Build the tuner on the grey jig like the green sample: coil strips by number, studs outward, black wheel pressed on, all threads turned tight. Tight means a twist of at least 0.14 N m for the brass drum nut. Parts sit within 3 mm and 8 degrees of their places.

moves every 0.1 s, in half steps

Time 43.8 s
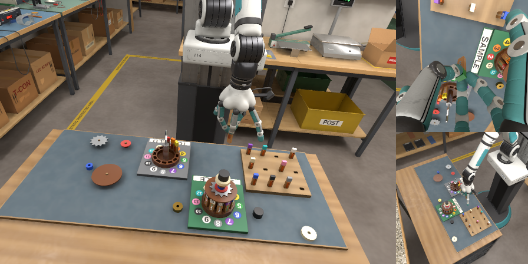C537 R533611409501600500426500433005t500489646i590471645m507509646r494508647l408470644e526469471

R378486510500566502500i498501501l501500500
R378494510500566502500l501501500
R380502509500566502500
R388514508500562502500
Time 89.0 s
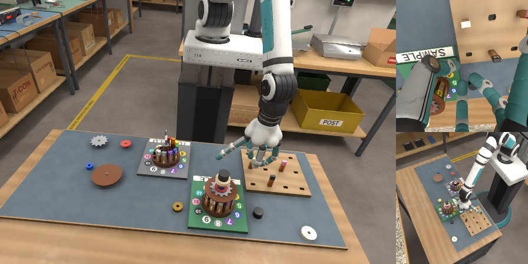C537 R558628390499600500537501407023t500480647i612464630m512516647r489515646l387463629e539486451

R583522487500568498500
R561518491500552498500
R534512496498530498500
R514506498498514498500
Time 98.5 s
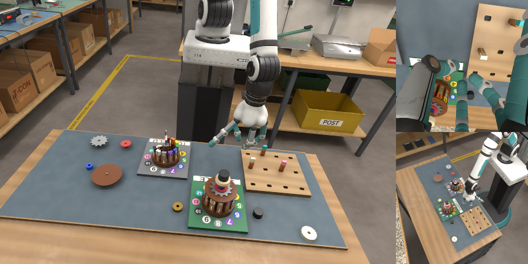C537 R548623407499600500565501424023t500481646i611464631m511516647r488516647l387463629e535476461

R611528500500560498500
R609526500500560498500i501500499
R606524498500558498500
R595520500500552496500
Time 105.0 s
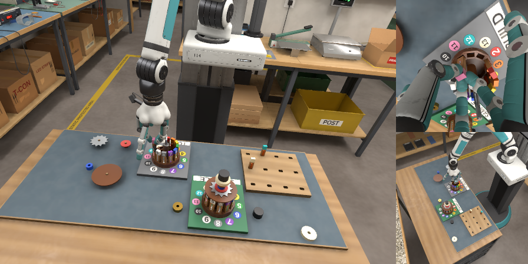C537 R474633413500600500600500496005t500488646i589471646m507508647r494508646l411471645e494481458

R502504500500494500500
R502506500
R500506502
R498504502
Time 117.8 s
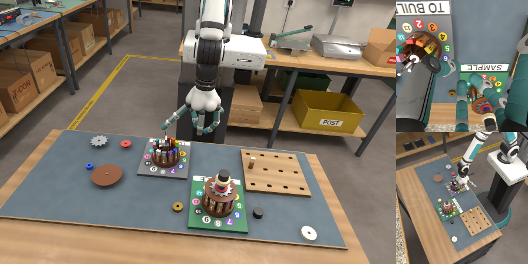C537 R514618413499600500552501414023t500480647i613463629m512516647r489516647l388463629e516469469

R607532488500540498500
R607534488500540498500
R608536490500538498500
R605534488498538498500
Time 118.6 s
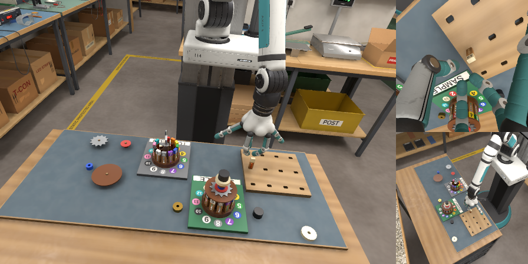C537 R557631407499600500500500400023t500480647i613463629m512516647r489516647l388463629e538480457

R532512498498512496500
R512506501
R502502500500502498500
hold
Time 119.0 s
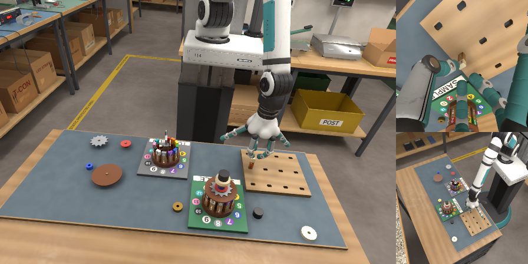C537 R560633407500600500496500400023t500480647i613463629m512516647r489516647l388463629e541482455

R498498502500500500500
R498498502
hold
R498502502
R496508500
R496514500
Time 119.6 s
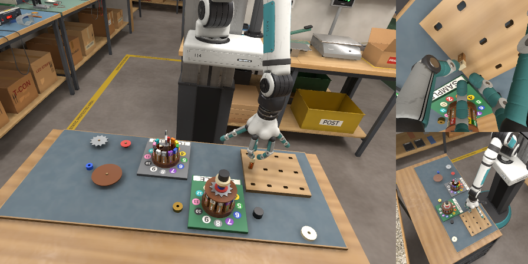C537 R560634407500600500496500400023t500480647i613463629m512516647r489516647l388463629e541483455

R498520500
R498522502
R498524502
R498522502t500503500m498498500r502498500
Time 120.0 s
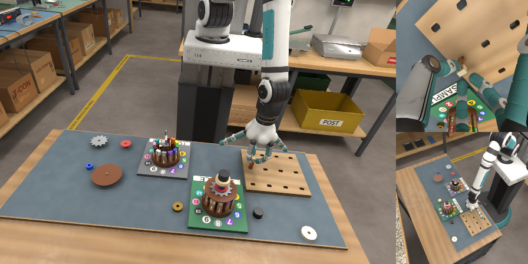C537 R560639407500600500496500400023t500480647i613463629m512516647r489516647l388463629e542486452

R498514502t500505500m497496500r503496500
R498506502t500505500m497496500
Rt500505500m497496500r503496500
Rt500505500m497495500r503496500
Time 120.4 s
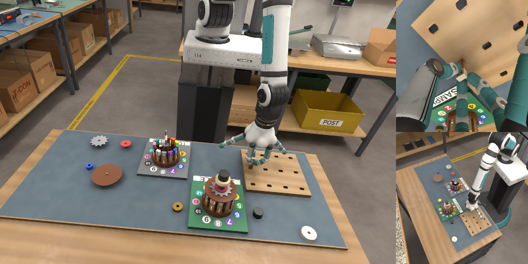C537 R560641407500600500496500400013t500486647i613463629m509512647r491512647l388463629e543488450

Rt500505500m497495500r503496500
Rt500505500m497495500r503495500
Rt500503498m498497498r502498498
Rt500508495i498501502m495494495r504494495l502501502
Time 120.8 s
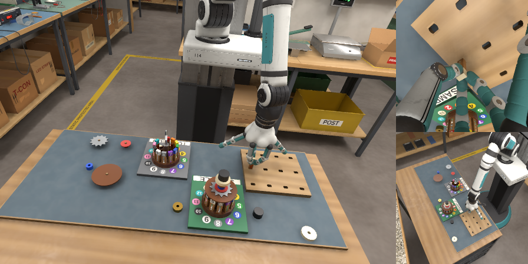C537 R560641407500600500496500400008t500488648i613463629m507510648r493510648l388463629e543487450

Rt500513491i494502505m493491492r507491492l505502505
Rt500514491m493490492r507490493l506502505
R498490502i494502505m493490493l506502505
R496470502i494502505l506502505
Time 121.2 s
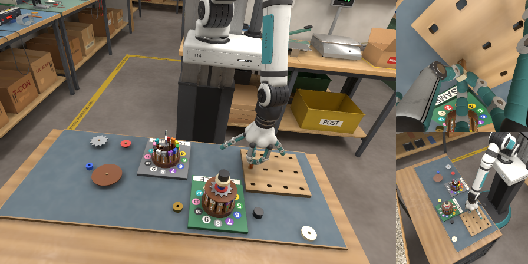C537 R560641407500600500496500400006t500489646i607465634m506509646r493509646l394465635e543487451

R490450503500498500500i494502505l506502505
R479442506500496500500i494502504l506502505
R457442509500492500500i494502504l504501503
R429444514500488500500i494502504
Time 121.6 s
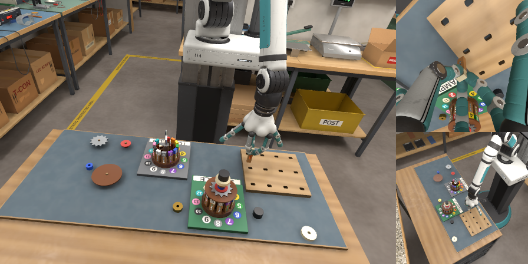C537 R555629407500600500500500400006t500490646i600468639m506509647r493509646l400467640e538479458

R405446517500484500500i493502504
R390450520500480500500
R382454523500478500500
R380458523500478502500i496501502
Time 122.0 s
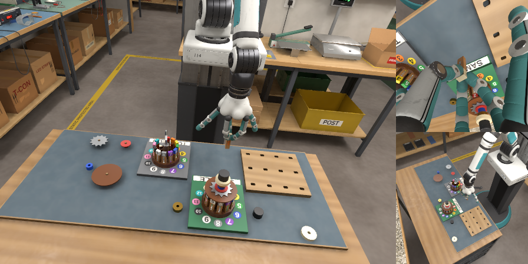C537 R533619411501600499514499401006t500490646i594469643m506509647r493509646l400467640e525471467

R378462522502478502500
R378468522502476502500i496501502
R378474522500476502500
R378482522500478502500
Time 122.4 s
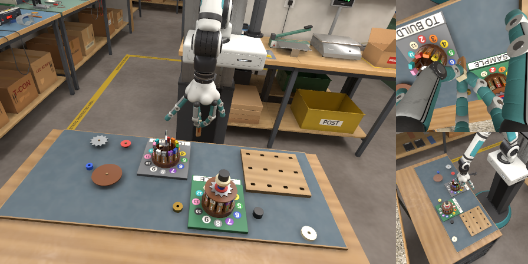C537 R507612416501600500530499405006t500490646i590470645m506509647r493509646l400467640e514466475

R382492521500478502500
R392504520500480502500
R407518516500484502500
R433538512500488502500
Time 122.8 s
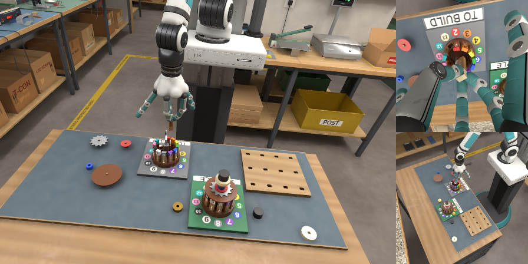C537 R485613420501600500544499410006t500490646i589471645m506509647r493509646l400467640e505467476

R460556506500492502500
R482572504
R494576503
R498564502
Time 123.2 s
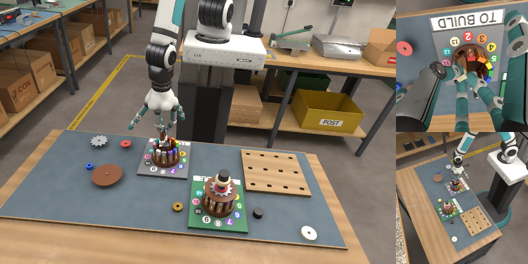C537 R479627421501600500547500412006t500490646i589471645m506509647r493509646l400467640e498475465

R500542502
hold
R500502502
hold
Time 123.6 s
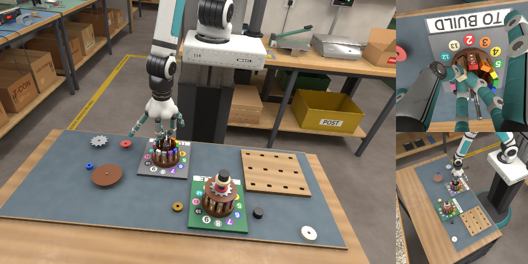C537 R479633421500600500547500412006t500490646i589471645m506509647r493509646l400467640e497478461

hold
hold
R498500502500498500500
hold
R498502502
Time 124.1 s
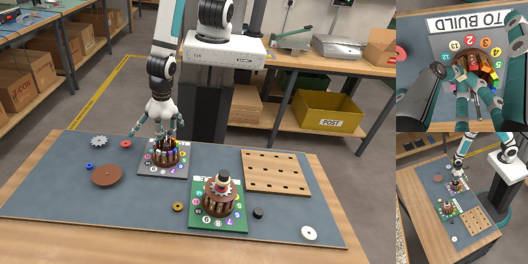C537 R479633421500600500548500412006t500490646i589471645m506509647r493509646l400467640e497478461

R500506500
R500508500
R500506502
R500506504
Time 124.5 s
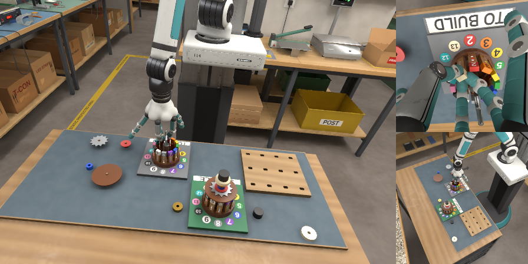C537 R479634420500600500548500412006t500490646i589471645m506509647r493509646l400467640e496479460

R500506502
R498506502
R498506502
R500506502
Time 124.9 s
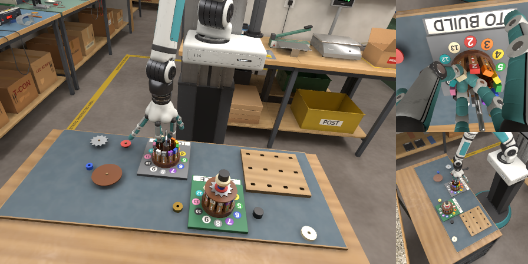C537 R479636421500600500548500412006t500490646i589471645m506509647r493509646l400467640e495480458

R500506502t500508496m496493496r504494496
R500504502t500501499m499499499r501499499
R500502502t500499500m500501500r500501500
Rm500501500r500501500
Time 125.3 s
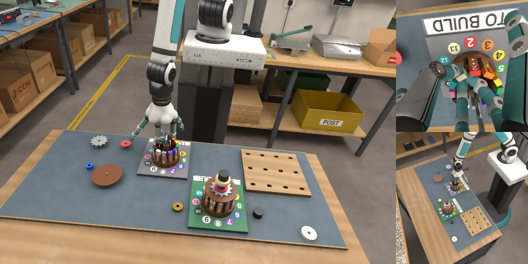C537 R479637421500600500548500412008t500488647i589471645m507510647r493510647l400467640e495481458

Rt500500499m501501500r499501500
Rt500499500
Rt500496500m502503500r498503500
Rt500492500i511497494m504505500r496505500l494498496
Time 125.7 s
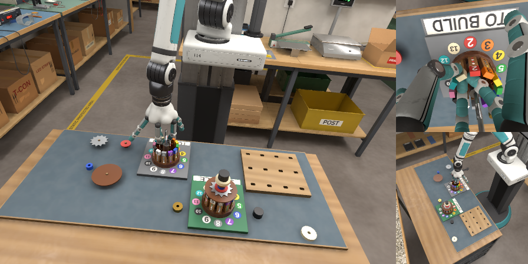C537 R479637421500600500548500412012t500486647i589471645m508512647r492512647l400467640e495481458

Rt500494500i515496491
Ri518495488l490497492
Ri512496491m501501500r499501500
R498482502i510497492l493498494
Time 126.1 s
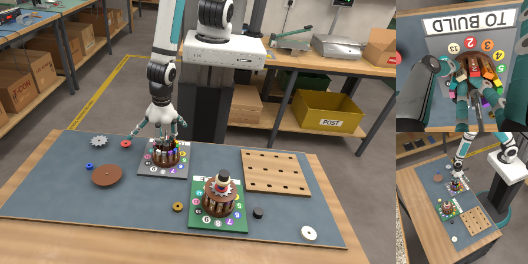C537 R479637421500600500548500412023t500480647i605466636m511516647r489516647l394465635e495481458

R498458502i506498495l496499496
R500434502t500497500m502503500r498503500l497499497
R500418502t500493500m504506500r496506500
R496420498500498500500t500490500m506508500r494508500l496499496
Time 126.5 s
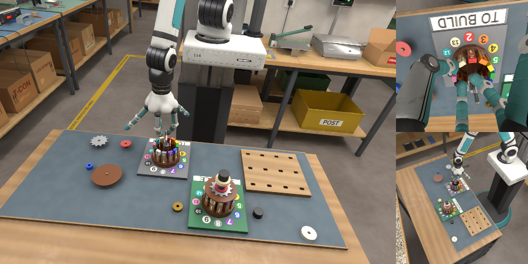C537 R479625421500600500548500412028t500478647i612464630m513518647r487518646l390464632e499473467

R489430493t500489500m507509500r493509500
R480448484500500500500t500489500m507510500r493510500
R471468477t500489500m507510500r493510500
R462486470t500489500m507510500r493510500l497499497
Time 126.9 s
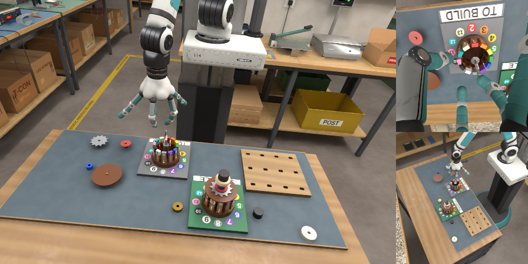C537 R475613417500600500548500412055t500464647i612464630m521529647r479529646l390464632e501469473

R456500467t500489500m507510500r493510500
R454512465t500488500m507510500r493510500
R456520465t500490500m507509500r493509500l497499497
R456526465
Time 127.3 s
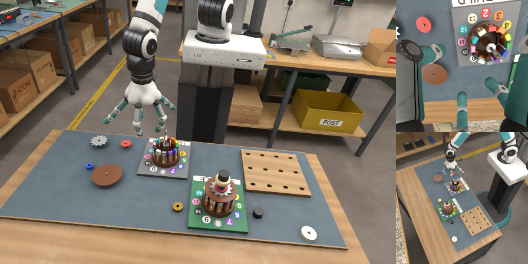C537 R466615410500600500548500412083t500450647i612464630m529540647r471540647l389464631e496474467

R454532465
R454538465m501501500r499501500
R456540465
R456542465
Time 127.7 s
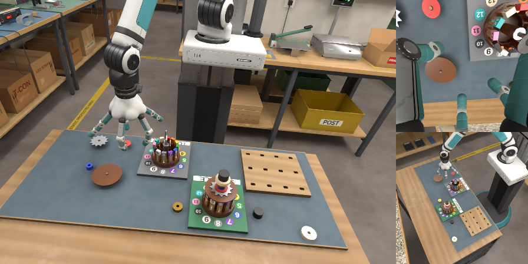C537 R456624402501600500548500412090t500447647i612464630m531543647r469543646l389464631e489483459

R456544465
R456546465
R456548465
R458548466
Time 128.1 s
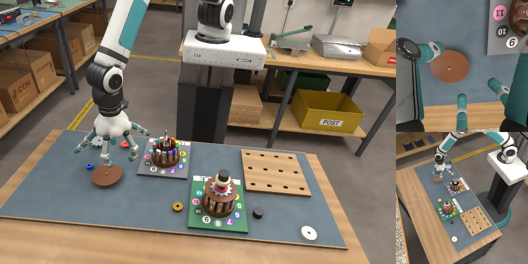C537 R446634393501600500548500412090t500447647i612464630m531543647r469543646l389464631e481495451

R462544470
R469538477
R480532484
R489524493
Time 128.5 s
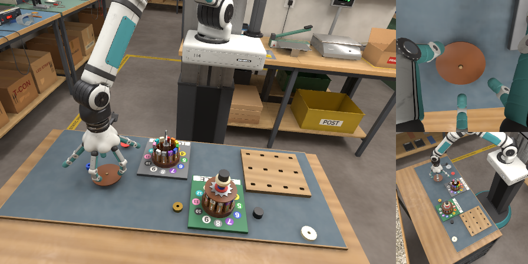C537 R439643388501600500548500412090t500447647i612464630m531543647r469543646l389464631e477505446

R496518498
R500510500
hold
hold
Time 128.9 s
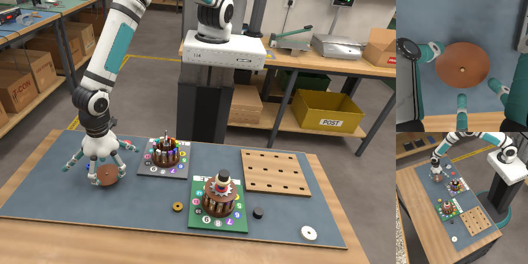C537 R439646387500600500548500412090t500447647i612464630m531543647r469543646l389464631e476508445

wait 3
R500500502
R502502502
R502506502
R502506502
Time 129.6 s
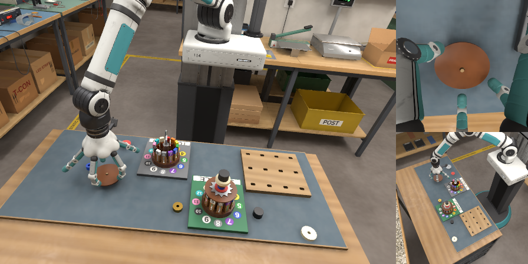C537 R439647387500600500548500412090t500447647i612464630m531543647r469543646l389464631e476508445

R500506502
R500506502l498499498
R500506502t500504500m498497500r502497500
Rt500507500m496494500r504494500
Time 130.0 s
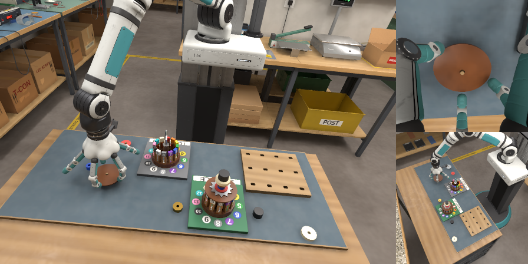C537 R439648387500600500548500412090t500447647i612464630m531543647r469543646l388464630e476509444

R500500502t500510500m494491500r506492500
Rt500511500m493490500r507491500
R502500504t500503499m498498499r501498499
Rt500510497i497501503m495493498r506492498l502501502
